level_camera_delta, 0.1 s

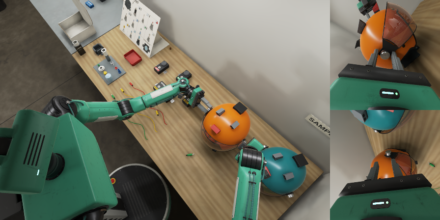R 255 949 280, 22 85 49, -68 49 -55, 38. L 110 1045 523, 62 0 -79, -30 92 -24, 39. Base. Camera 1205, -11 89 45, 99 12 0

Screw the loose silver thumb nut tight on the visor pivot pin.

R500500500500500500500 L500501501494500508500 B500500500
